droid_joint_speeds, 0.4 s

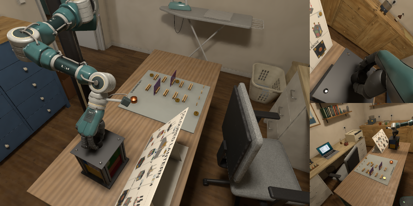R joints 94 118 -104 88 51 -84 100, 139 -748 199, -1 -1 -100, -55 -83 1, 26, tips 15 26 124, 24 65 126, 5 67 125, -10 34 66, -20 40 54. Torso joints 823. Base. Camera 289 -1145 769, 10 71 -70, 99 -13 2

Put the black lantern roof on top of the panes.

[0.00, -0.01, -0.08, -0.02, 0.00, 0.07, 0.05, 0.89, 0.000, 0.000, 0.000, 0.000, 0.000, 0.000, 0.000, 0.000, 0.000, 0.000, 0.000, 0.000, 0.000, 0.000, 0.000, 0.000, 0.000, 0.000, 0.000]
